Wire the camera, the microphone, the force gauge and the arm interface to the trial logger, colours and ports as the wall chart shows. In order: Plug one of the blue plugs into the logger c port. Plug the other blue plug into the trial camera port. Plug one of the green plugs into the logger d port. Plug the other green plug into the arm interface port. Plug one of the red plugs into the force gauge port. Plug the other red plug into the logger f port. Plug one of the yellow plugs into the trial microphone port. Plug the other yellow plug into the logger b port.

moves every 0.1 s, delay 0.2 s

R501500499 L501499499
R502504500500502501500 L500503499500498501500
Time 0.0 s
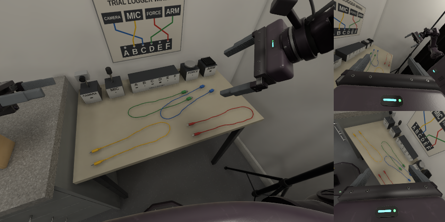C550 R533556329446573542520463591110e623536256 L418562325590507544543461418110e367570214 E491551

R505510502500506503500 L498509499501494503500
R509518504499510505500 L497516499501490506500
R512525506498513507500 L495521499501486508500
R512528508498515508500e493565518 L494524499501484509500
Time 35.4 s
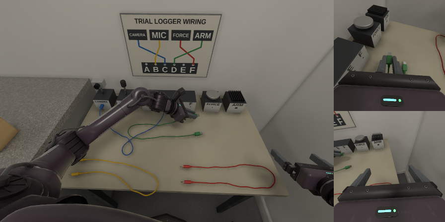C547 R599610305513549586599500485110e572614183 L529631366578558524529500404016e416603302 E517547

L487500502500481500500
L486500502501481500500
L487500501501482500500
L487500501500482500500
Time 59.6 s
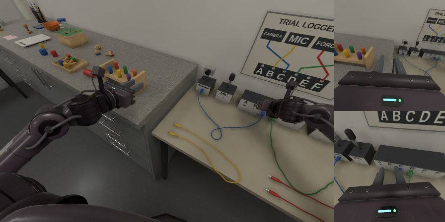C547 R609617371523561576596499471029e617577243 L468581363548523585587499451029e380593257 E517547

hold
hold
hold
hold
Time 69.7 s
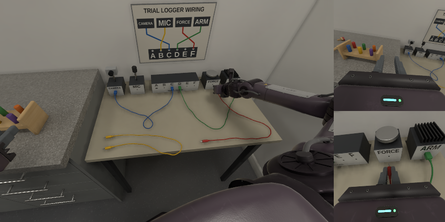C547 R570638425491562578599501510011e603564305 L386580309476523594597499525029e393592171 E474548

R499498504
R499498501
hold
hold
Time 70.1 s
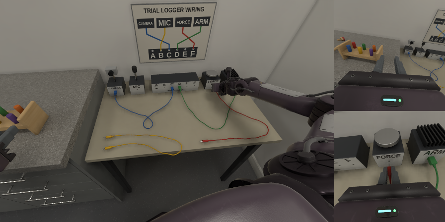C547 R570638428491561578599501510011e601566307 L386580308476523594597499525029e393592171 E474548

hold
R500499501500500499500
R500498503
R500498504
R500499504
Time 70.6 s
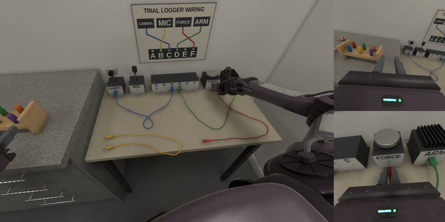C547 R570638429492562578599500510011e600567308 L386580308476523594597499525029e393592171 E474548

R499499505
R498498505
R499498504
hold
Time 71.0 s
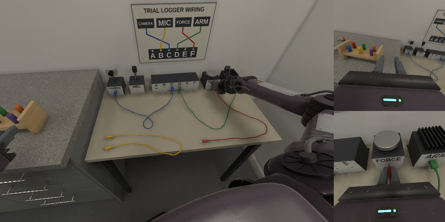C547 R570638431492562578599500510011e598568310 L386580309476523594597499525029e393592171 E474548

hold
hold
hold
R499498503
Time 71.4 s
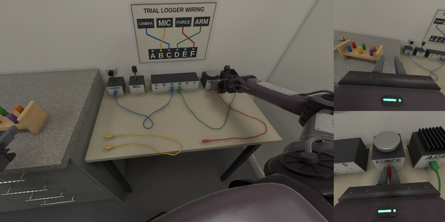C547 R570638432492562578599500510011e598568310 L386580309476523594597499525029e393592171 E474548

R499497506
R499497508
R499497510
R499496510
R499495507
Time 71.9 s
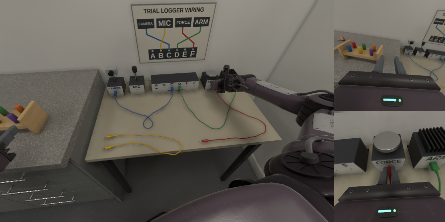C547 R569638434492563577599500511011e596569312 L385580309476523594597499525029e393592172 E474548

R500496501
R500497498
R500498497
hold
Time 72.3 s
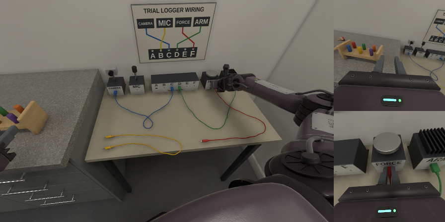C547 R569638434492563578599500510011e597569311 L385580309476523594597499525029e393592171 E474548

hold
R499498498500500500514
hold
hold
hold
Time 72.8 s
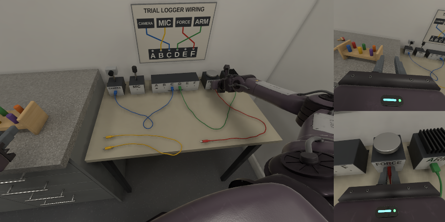C547 R570638433492562578599500510011e597569311 L386580308476523594597499525029e393592171 E474548

hold
hold
R501496493
R502492482
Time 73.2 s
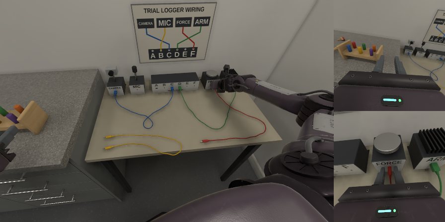C547 R569638433492562578599500510025e597569311 L386580308476523594597499525029e393592171 E474548

R503483471501499500500
R502472463501498500500
R499473461500493500500
R495484462499486500500
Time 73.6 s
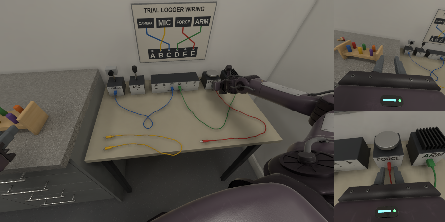C547 R570633424492561578599500511025e605560302 L386580308476523594597499525029e393592171 E474548

R492496465499482500500
R492500467500481500500
R492502468500481501500
R492502467500481501500e505488487
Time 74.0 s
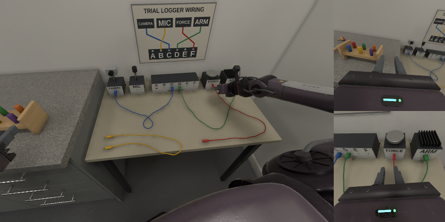C547 R568628409476562575595500531025e611548293 L386580309476523594597499525029e393592171 E474548

R491501467500480500500e504490488
R492500467500480500500e503489489
R493502466500481500500e502490491
R492502467500481500500
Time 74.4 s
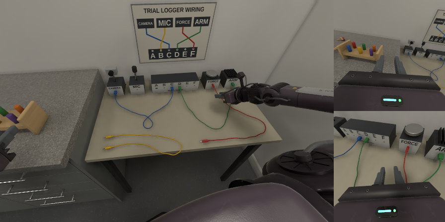C547 R564628395455562564582500557025e613542288 L385580309476523594597499525029e393592171 E474548

R492502467500481500500
R493502466500481500500
R493501466500481500500
R494502466500481500500
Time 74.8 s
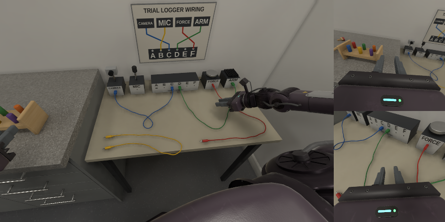C547 R561629381439562549562500578025e613538285 L385580309476523594597499525029e393592171 E474548

R494502466500481500500
R494502465500481500500
R494501466500481500500
R494501466500481501500
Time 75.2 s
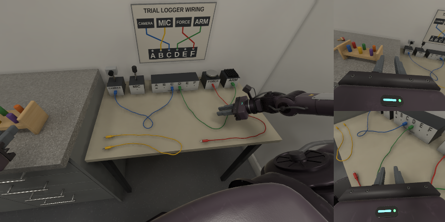C547 R559630366427562530538499593025e613535284 L385580309476523594597499525029e393592172 E474548

R494502466499481500500
R494502465500481500500
R493504467500482500500
R492507471500484500500
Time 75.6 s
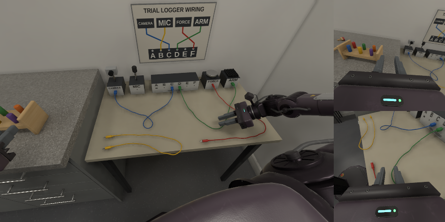C547 R556632351422562508510500600025e611532285 L385580309476523594597499525029e393592172 E474548

R491508478500489500500
R491508488500494500500
R494506495
R497503498
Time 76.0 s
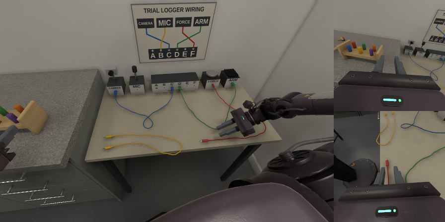C547 R553635340422562492489499599025e610532288 L385580309476523594597499525029e393592172 E474548

hold
hold
hold
R491505498
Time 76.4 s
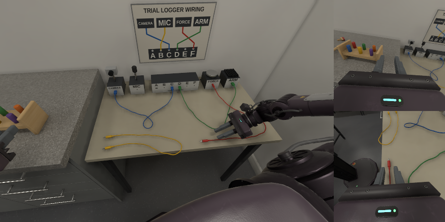C547 R551636340422562491488500599025e610533289 L385580309476523594597499525029e393592172 E474548

R483511496
R478515495
R478517496
R482516496
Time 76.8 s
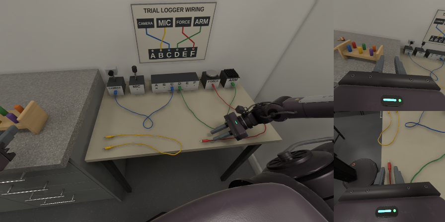C547 R545641339422562491488500599025e610537291 L385580309476523594597499525029e393592172 E474548

R489512497
R495507498
hold
hold
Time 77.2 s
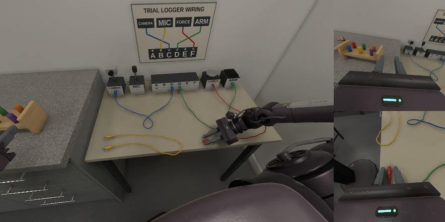C547 R540646338422561491488500599025e611542293 L385580309476523594597499525029e393592171 E474548

R500499499500500500476
hold
hold
hold
hold
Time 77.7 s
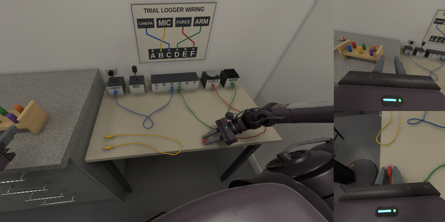C547 R540646338422561491488500599011e610542293 L385580309476523594597499525029e393592171 E474548

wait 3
R500487499
R500474501500501500500
R500465508500505500500e503480485
R499464515500510500500
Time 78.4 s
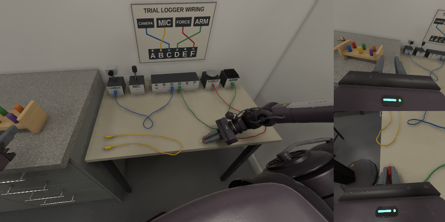C547 R540643338422562491489500599011e610538291 L385580309476523594597499525029e393592171 E474548

R498476523500514500500
R498491528500517500500
R499498530500518500500
R499500530500519500500
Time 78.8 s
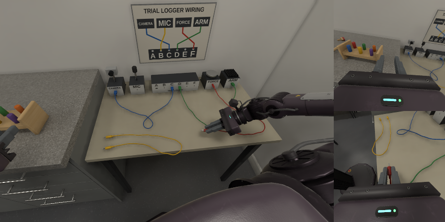C547 R539631347422562504505500600011e612534287 L385580309476523594597499525029e393592172 E474548

R499499530500519500500
R500499530501518500500
R500499530501518500500
R500500530500519500500
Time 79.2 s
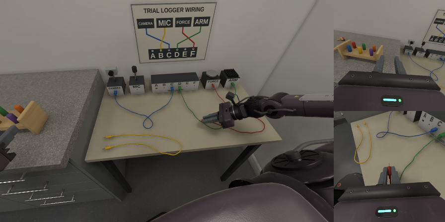C547 R539631360426562525533501594011e612537287 L385580309476523594597499525029e393592171 E474548

R500500530500519500500
R501499529501519500500
R501499529501518500500
R501499529500518500500
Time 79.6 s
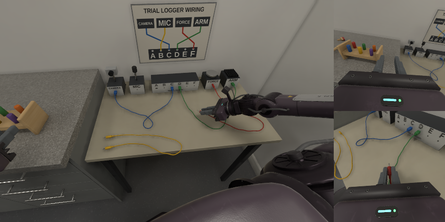C547 R539632374436562545558501581011e612541289 L385580309476523594597499525029e393592171 E474548

R501499528500519500500
R501499528500519499500
R501499529501518499500
R502500528501518500500
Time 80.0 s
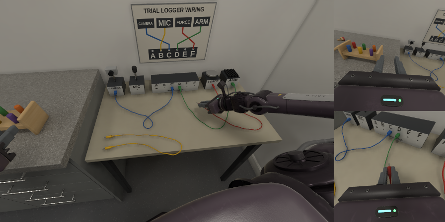C547 R540632387451562561578501562011e611548293 L385580309476523594597499525029e393592171 E474548

R501499527500518500500
R502499527500519500500
R502499528500519500500
R501500528500518500500
